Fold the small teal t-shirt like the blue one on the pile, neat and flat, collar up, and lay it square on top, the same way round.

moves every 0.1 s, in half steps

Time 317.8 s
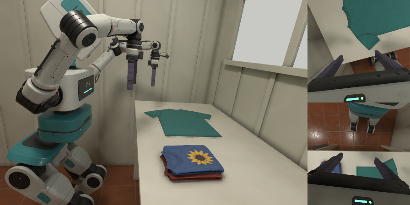C517 R477546451500600500501500600128e443492385 L503560553500600500500500400128e431505568

hold
B505500506
B518500520
L502502502 B534501537
L504504504 B545502550
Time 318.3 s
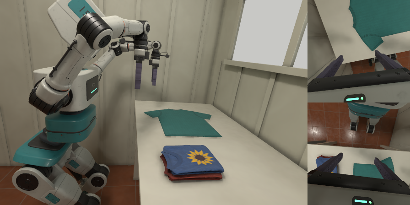C517 R487546458500600500493500600128e455492389 L505560562500600500507500400128e431505570

R504502504 B548502554
L498500502 B543502548
B531501534
R498498498 L498498498 B514501515
R496498496 L498496496
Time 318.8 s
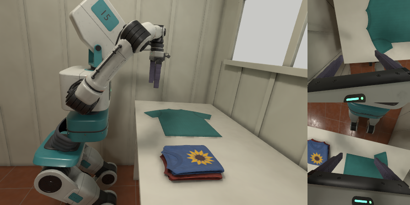C517 R503546473499600500480500598128e483492402 L508561578500600500520500402128e433505578

L498496496
hold
hold
hold
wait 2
L498500502
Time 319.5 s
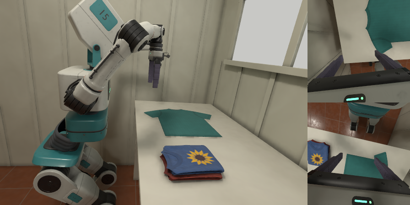C517 R502546473500600500480500598128e482492401 L507560577500600500520500402128e433505577

L494498508500498498500
L490494514
L486494520498498496500e480498506
L484494524498496496500e474498508
L478492528498496494500e468500510
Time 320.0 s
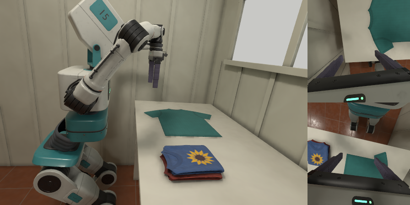C517 R502546473500600500480500598128e482492401 L505559582503600499522499402128e429505579

L474492532498496494500e462502512
L470494534496494494500e458506514
L466496536494494492500e454510516
L464500536494496492500e450514516
L462504534494496492500e448518518
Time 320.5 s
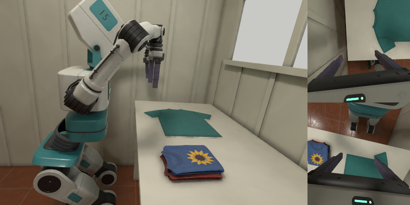C517 R502546473500600500480500598128e482492401 L495558592511599495526492404128e417507583

L462508532492496490500e446522518
L462514528488498490500e446528518
L464518522486498490500e448534520
L468524516486500488500e448540520
L472530508486504488500e452546518
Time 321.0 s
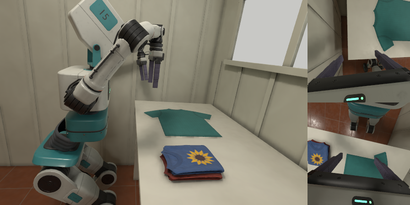C517 R502546473500600500480500598128e482492401 L485563598522596483526477406128e402516589

L478536498484506488500e458554518
L488538488482508486500e466560520
L498540476482512484500e472562518
L506542466482516486500
L512540456482520486500
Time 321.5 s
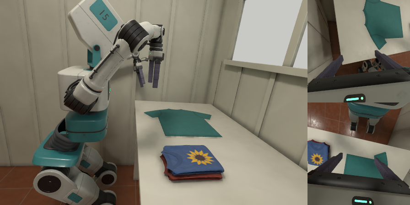C517 R502546473500600500480500598128e482492401 L484574592532588464510459409128e393532594

L518538446484522486500e504566516
L524536438486526486500e516570516
L528534432488530486500e524566514
L528532426492532488500
L526528422496534488500e540552508
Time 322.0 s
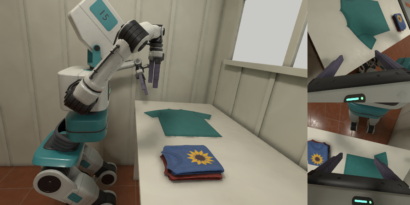C517 R502546473500600500480500598128e482492401 L491583574530579446481450416128e398550598

Re500498500 L526526422498538490500e548540506
L526522420502540490500e558532504
L528518412506546488500e568520504
L524514414510546490500e568510500
L518506426512542490500e566504496
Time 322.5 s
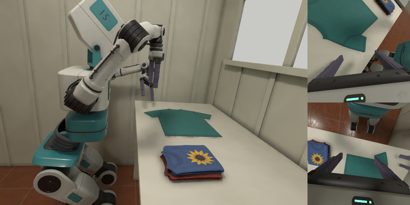C517 R502546473500600500480500598128e482492402 L497588554517579441448456427128e414557598

L514504430514542490500e566494494
L510504434518540490500e562482492
L508502440520538490500e558478490
Re498498500 L506500450520538490500e554472488
L504498458522536490500e550464484
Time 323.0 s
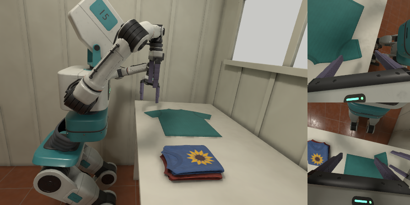C517 R502546473500600500480500598128e482491401 L500589536502588453418475449128e431553596

L502498466524534492500e546462484
L500498474524532492500e542460482
L500498480524528492500e534454482
L500498488524526494500e528454482
L500496494524524494500e524456482
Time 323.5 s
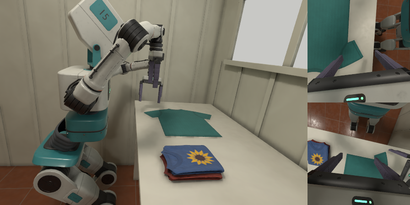C517 R502546473500600500480500598128e482491402 L500588530498597475405490470128e442541591

L500496498522520496500e520460482
L500494500520518496500e516462482
L500494504518514496500e512466484
L500494506518512496500e508468486
L500496506516510498500
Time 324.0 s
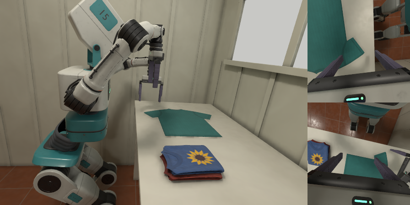C517 R502546473500600500480500598128e482491402 L500587531499600494401498483128e446531586

L500496506512508498500e504478490
L500496506508506498500
L500496504506504500500
L500500502504502500500
hold
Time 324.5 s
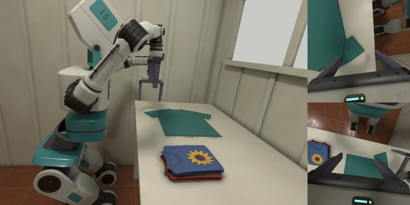C517 R502546473500600500480500598128e482491402 L500586532500600500401500487128e447527584

hold
hold
hold
R504506498500506500497 L500500500500500500497
R508512496500512500493 L500502500500500500493
R510518494500516500500 L500504500
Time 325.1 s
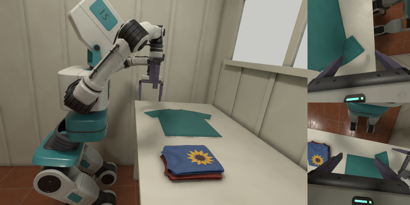C517 R503547472500600500485500599128e482492401 L500586532500600500401500487128e447527584

R512520494500518500487 L500504500500500500487
R514522494500520500500 L500504500
R514524492500522500495 L500506500500500500495
R516528492500526500500 L500506500
R518528490500528500493 L500506500500500500493e498494498
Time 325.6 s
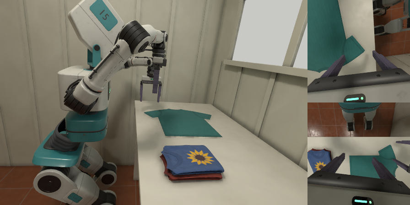C517 R507553470500600500505500600109e484493399 L500587532500600500401500487110e447528585

R518530490500528500500 L500506500
R518532490500528500493 L500504500500500500493
R520532490500530500500 L500506500
R520534488500532500492e500498496 L500508500500500500492
R520536488500534500500 L500508500
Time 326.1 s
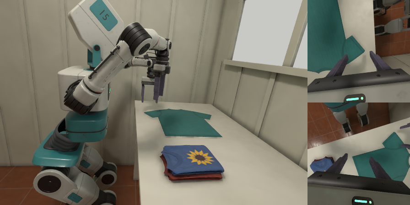C517 R512562467499600500533500594088e485494398 L500589532500600500401500487088e447528585

R520534490500534498492 L500506500500500500492
R522536490500534498500 L500508500
R522536488500534500492 L500508500500500500492
R522536488500534500500 L498508500
R522536488500534500493 L498506500500500500493
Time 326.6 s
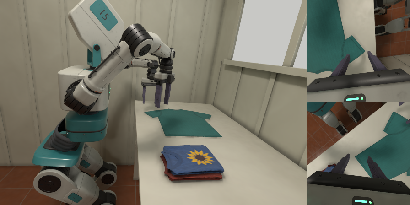C517 R518572464500600500562500579072e486495397 L500591532500600500401500487072e447528585

R522536488500534500500 L500506500
R522536488500534500492 L502508500500500500492
R522536488500534498500 L500508500
R522534490500532498494e514516494 L500506500500500500494
R520532490500530500500e522524490 L500506500
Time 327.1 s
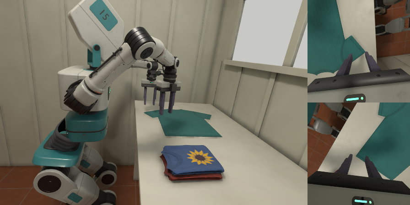C517 R524582461500600500584500555051e489498397 L500593532500600500401500487051e447529585

R520532490500530500494e522526488 L502506500500500500494
R518530490500530500500e516520492 L500506500
R516528492500528500494e514518494 L500506500500500500494
R516528492500526498500e512514494 L500506500
R516526492500524498496e512516494 L500506500500500500496
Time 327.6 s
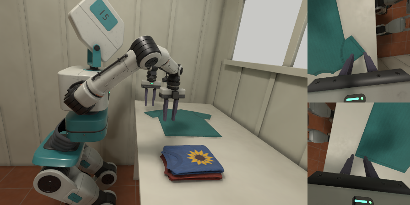C517 R529590459500600500595500530039e494504395 L501595532500600500401500487039e448530585

R514522492500520500500e512516494 L498504500
R512520494502518500497e512516494 L498504500500500500497
R510518496500516500500e512516492 L500504500
R508514496500514500500e510516494
R506508496
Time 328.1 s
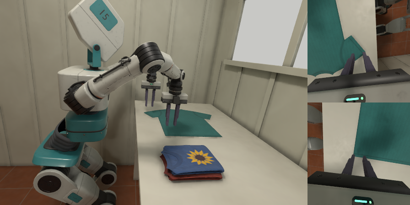C517 R532596457500600500599500514032e497508393 L500596532500600500401500487032e447530585

hold
hold
hold
R500506500 L500508500
R500514500 L498516500
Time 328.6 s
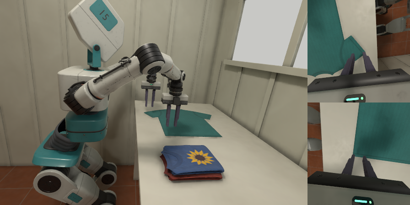C517 R532596457500600500599500513032e498509393 L500596532500600500401500487032e448531585

R498522500 L498522502
R498524500 L500524502500502502500
R500528498 L498526502
R500528498 L498530502500500500500
R500528498 L498530504
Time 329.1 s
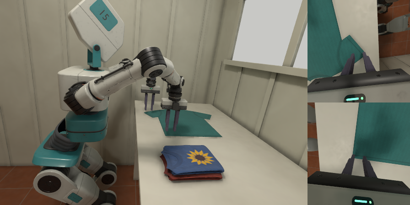C517 R532604456500600500599500513032e499511393 L500604532500600500401500488032e448534586

R500526500e510516498 L498526502
R500522498e512520494 L500522502
R500516498500502500500e510518494 L500516500
Re506510496 L500508500
R500502500
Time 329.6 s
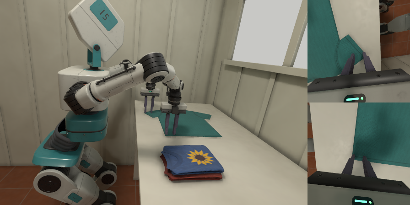C517 R532608456500600500599500512032e502515392 L500608533500600500401500488032e448536587

hold
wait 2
R500502500 L500502500
R500504500 L500506500
L500508500
R500502500 L500506500
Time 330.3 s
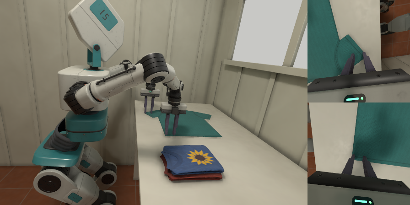C517 R532609456500600500599500512032e502516392 L500609533500600500401500488032e448536587

R500502500 L500506500
R500504500
R500504500
R500504500
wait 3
R500504500
R500506500
hold
hold
L500508500
R500506500500500500496 L500506500500500500496
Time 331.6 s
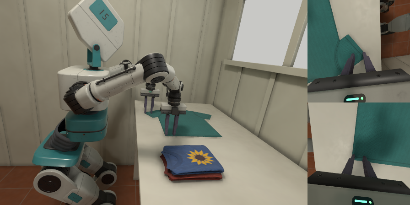C517 R532609456500600500599500512032e502516392 L500609533500600500401500488032e448536587

hold
hold
hold
hold
hold
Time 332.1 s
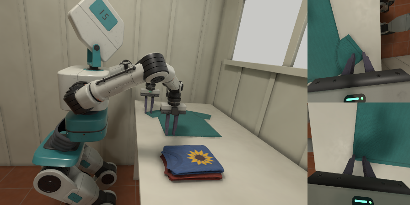C517 R532609456501600500599499512028e502516392 L500609533500600500401500488029e448536587

R500506500500500502496 L500508500500500502496
hold
R500506500500500500497 L498506500500500500497
hold
R498506500500500500497 L500506502500500500497
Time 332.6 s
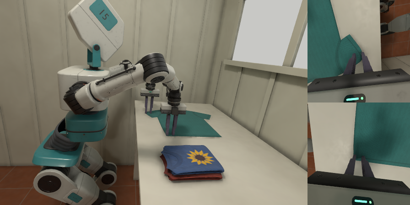C517 R532609456501600500599499512022e502516392 L500609533500600500401500488022e448536587

hold
hold
L500508500
R500506500500500502497 L500508500500500502496
L500506502
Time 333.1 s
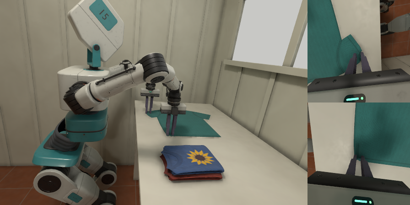C517 R532609456500600500599500512017e502516392 L500609533500600500401500488016e448536587

R500506500500500502497
hold
R500506500500500500497 L498506500500500500496
hold
L500508500
hold
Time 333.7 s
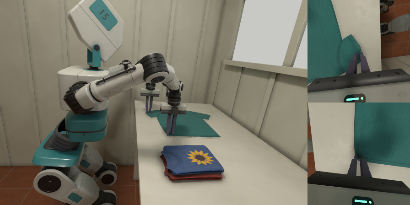C517 R532609456501600500599499512012e502516392 L500609533500600500401500488013e448536587

R500506500500500502497 L498506500500500502497
L498506500500500500497
L500506500500500500497
hold
R500506498500500500497
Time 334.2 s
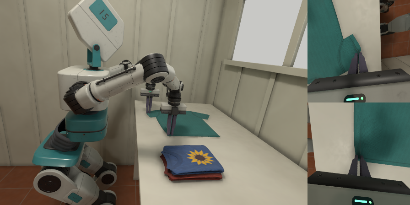C517 R532609456500600500599500512008e502516392 L500609533500600500401500488005e448536587

L500508502
hold
hold
hold
R500508500498500500490
hold
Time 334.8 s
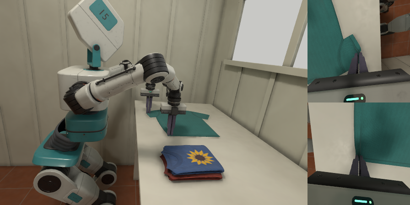C517 R532609456501600500599499512004e502516392 L500609533500600499401500488005e448536587

R500506498
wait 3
L500506502
hold
hold
L500508500
hold
hold
R500508500
hold
hold
R500506498
hold
hold
L500506502
hold
R500508500
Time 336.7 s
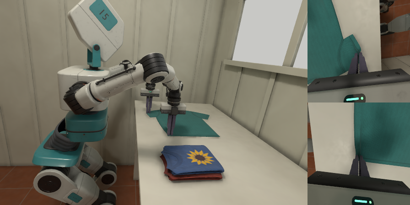C517 R532609456501600500599499512004e502516392 L500609533500600499401500488005e448536587

L500508500
R500506498
hold
hold
hold
hold
R500508500
hold
L500506502
R500506498
L500508500
hold
hold
hold
R500508500
hold
hold
hold
R500506498
hold
hold
hold
R500508500
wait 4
R500506498
hold
hold
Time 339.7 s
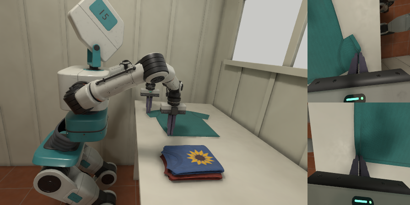C517 R532609456501600500599499512004e502516392 L500609533500600500401500488005e448536587

hold
R500508500
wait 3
R498504498500498502500 L498504500
R496502498 L496502500
R494498498 L494498500
R490496498500500502500 L490496500
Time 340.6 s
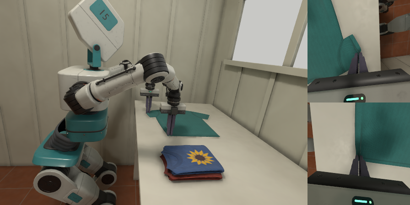C517 R531609456500600500599500513004e502516392 L499609533500600500401500488005e447536587

R488496498 L488496500502500500500
R486496498 L486496498
R484496498 L484498498
R482498498 L480498498
R480498498 L478500498
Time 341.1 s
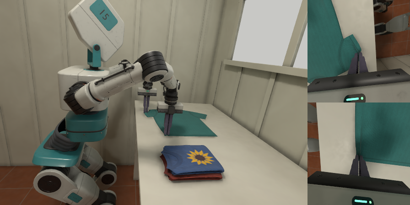C517 R527608455500600500599500513004e501514390 L495608532500600501401500488005e445536588

R476500498 L476500496
R472500498 L474500496
R470500496 L470500496
R470498496 L468500496
R468500496 L468498496
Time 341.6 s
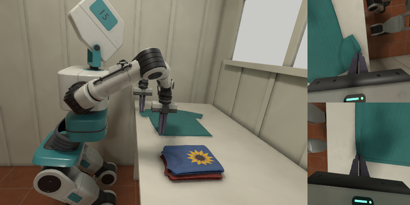C517 R520608454500600500599500513004e499512388 L487608531500600501401500488005e442537590

R468500496 L468498496
R468500496 L468500496
R470500496 L470502496
R472500496e490488496 L472500498
R476500496e490490498 L476500498
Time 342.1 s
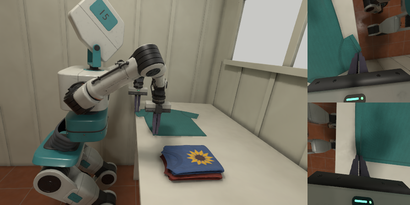C517 R511608453500600500599500513004e497509386 L478608530500600501401500488005e437538592

R480500498e494494498 L480500498e490494502
R488500500e498498498
Re500498500 L496500500
hold
hold
hold
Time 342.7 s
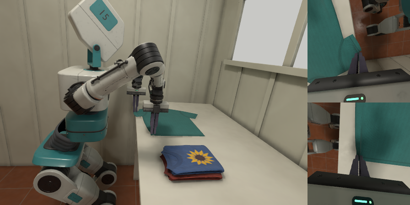C517 R509608453499600500599501513004e496508386 L476608530500600501401500488005e436537593

R504500500500500502500 L508492500498498502500
R506496500500500504500 L516484500
R506494502500500506500 L522478500500500504500
R506492502500500506500 L524474502500500504500
R508492500498500508500 L528470504500500504500
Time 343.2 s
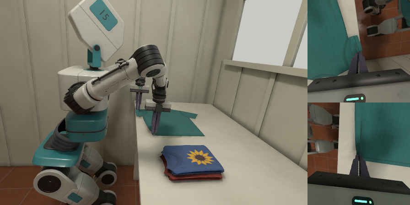C517 R510606453496600500599504513004e497510386 L481603530497600500401497487005e438535591

R508490500498500508500 L528468504500500504500
R508490502498500510500 L532468504498500506500
R510490502500500510500 L534466504498500506500
R512490502500500510500 L536466504500500506500
R512490500498502510500 L538466504500500506500
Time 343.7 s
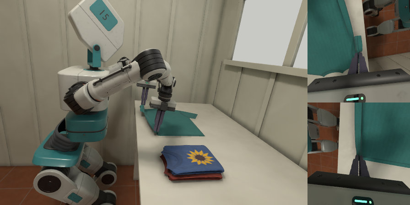C517 R513604454487599499598513513004e499513387 L489594531492600499401492487005e444532588

R510490500498500512500 L538466504500500506500
R510490502498500512500 L538466506500500506500
R510490502498500512500 L540468504500500506500e526480476
R512490502498500510500 L540472504500500506500
R512492502500500510500 L538474506500500506500
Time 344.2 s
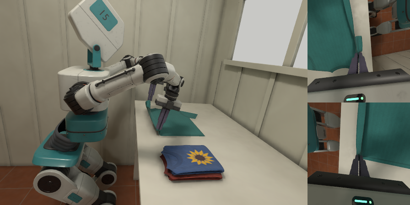C517 R516601454476597497596524512004e501516390 L500585533485599498402485487005e452527581

R512494500500500510500 L538478506500500504500
R510496500498500512500 L536490504500500504500
R510500502498500510500 L534502504500500506500
R510504502498500510500 L534512504500500506500
R510506500498500508500 L532516504498500504500
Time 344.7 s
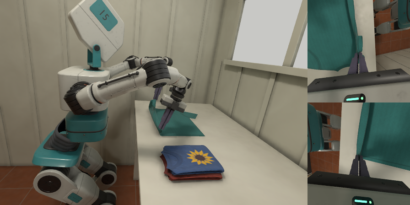C517 R519600454465594496593535512004e504520394 L511584534479598497403479487005e460527575

R508506500498500508500 L528518504500500502500
R506504502498500508500 L524518504500500502500
R506504500500500506500 L520516502500500502500
R506504500500500504500 L516514502500500502500
L510508502500500502500
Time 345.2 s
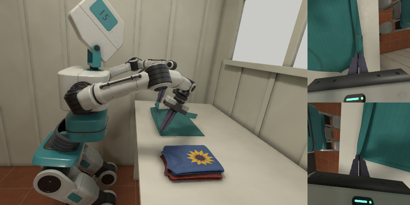C517 R520602455460592495591540512004e506524397 L516588535477597497404476487005e465530571

hold
hold
hold
hold
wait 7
R502500500500500502500 L506502500
